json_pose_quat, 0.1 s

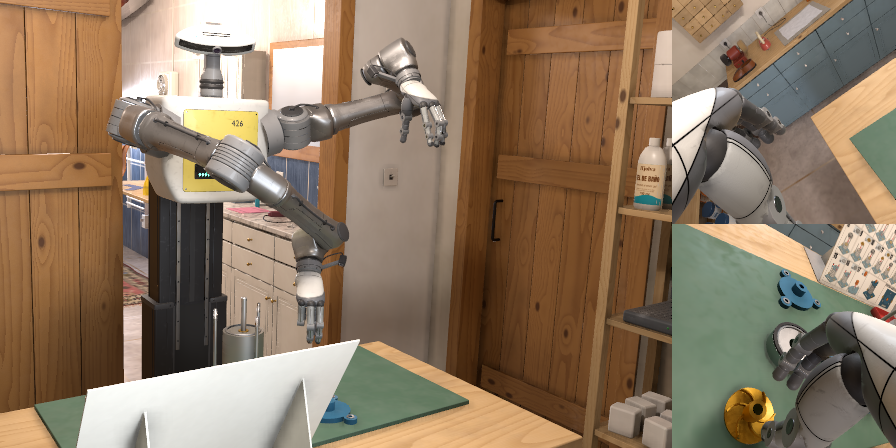R 483 84 81, 0 0 -100, 85 -52 0, 41, tips 14 22 134, 26 79 135, 6 79 135, -11 43 71. L 521 341 553, 0 0 -100, -100 0 0, 104, tips 9 10 133, 25 -112 135, 7 -113 135, -11 -113 131. Base. Camera 1878 -829 626, -81 56 -16, 56 83 4
{"right": {"position": [0.483, 0.084, 0.081], "rotation": [0.000, 0.873, 0.488, -0.002], "gripper": 0.041, "thumb": [0.014, 0.022, 0.134], "index": [0.026, 0.079, 0.135], "middle": [0.006, 0.079, 0.135], "ring": [-0.011, 0.043, 0.071]}, "left": {"position": [0.521, 0.341, 0.553], "rotation": [0.001, 0.707, -0.707, -0.001], "gripper": 0.104, "thumb": [0.009, 0.010, 0.133], "index": [0.025, -0.112, 0.135], "middle": [0.007, -0.113, 0.135], "ring": [-0.011, -0.113, 0.131]}, "base": [0.000, 0.000, 0.000]}

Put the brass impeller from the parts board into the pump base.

{"right": {"position": [0.484, 0.083, 0.072], "index": [0.025, 0.079, 0.136]}, "left": {"rotation": [0.001, 0.707, -0.707, 0.000]}}
